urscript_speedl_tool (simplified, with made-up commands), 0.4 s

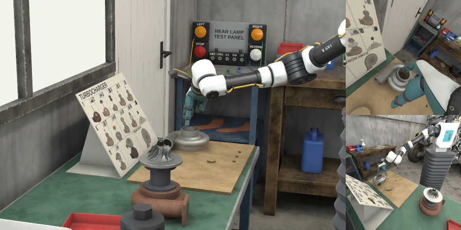R 62 522 1982, -18 98 1, 2 -1 100, 94, tips 15 -8 124, 24 101 126, 6 101 125, -10 40 66, -21 39 59. Base. Camera 655, 0 25 97, 100 -2 0

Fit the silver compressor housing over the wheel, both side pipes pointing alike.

speedl(in_tool([-0.019, 0.150, 0.030, -0.03, 0.06, 0.23]), a=5)
rq_move(5)
set_thumb([0.000, 0.000, 0.000])
set_index([0.000, 0.000, 0.000])
set_middle([0.000, 0.000, 0.000])
set_ring([0.000, 0.000, 0.000])
set_little([0.000, 0.000, 0.000])
set_base([0.000, 0.000, 0.000])
